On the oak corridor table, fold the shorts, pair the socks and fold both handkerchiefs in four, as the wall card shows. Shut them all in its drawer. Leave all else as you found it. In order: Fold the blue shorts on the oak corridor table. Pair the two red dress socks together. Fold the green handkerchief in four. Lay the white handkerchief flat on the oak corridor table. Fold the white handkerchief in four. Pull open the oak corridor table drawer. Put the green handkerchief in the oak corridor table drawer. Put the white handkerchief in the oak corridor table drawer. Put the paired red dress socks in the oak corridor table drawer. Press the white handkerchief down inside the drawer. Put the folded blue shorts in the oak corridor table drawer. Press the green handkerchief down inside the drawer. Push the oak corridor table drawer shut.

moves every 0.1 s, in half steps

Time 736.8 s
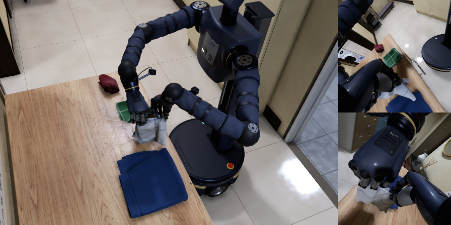C548 R490763474510599489537486408000t515537625i522550626m505552627r488547621l472549609e485727578 L512763483500599485538486409000t519460625i521447626m505453625r488453622l472451609e588734438

hold
hold
hold
hold
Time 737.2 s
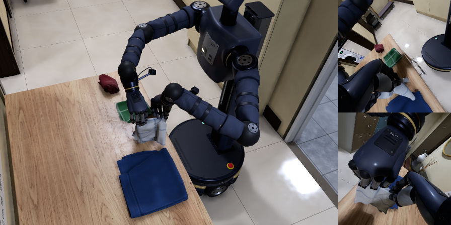C548 R490763474510599489537486408000t515537625i522550626m505552627r488547621l472549609e485727578 L512763483500599485538486409000t519460625i521447626m505453625r488453622l472451609e588734438

hold
hold
hold
hold
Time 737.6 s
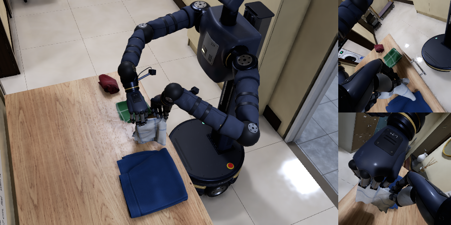C548 R490763474510599489537486408000t515537625i522550626m505552627r488547621l472549609e485727578 L512763483500599485538486409000t519460625i521447626m505453625r488453622l472451609e588734438

hold
hold
hold
hold
hold
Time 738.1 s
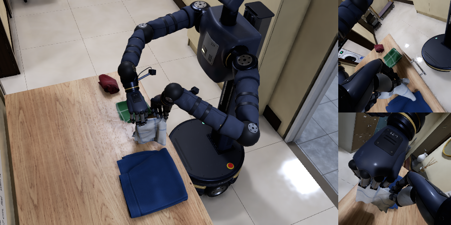C548 R490763474510599489537486408000t515537625i522550626m505552627r488547621l472549609e485727578 L512763483500599485538486409000t519460625i521447626m505453625r488453622l472451609e588734438

hold
hold
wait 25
R502502496496500498500 L502502496495500497500
R503504493491500496500e497506507 L503504493491500496500
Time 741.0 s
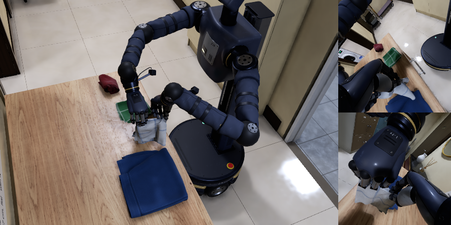C548 R491763473511599487537484408000t515537625i522550626m505552627r488547621l472549609e485727578 L512764482501598482538483409000t519460625i521447626m505453625r488453622l472451609e587734438

R504506491487500496500e494512508 L503506493487498494500
R502510492485500495500e493518514 L503510493483498494500
R503514495484500492500e492524516 L503514495479498492500
R502516496482502491500e490526522 L502516496480498490500
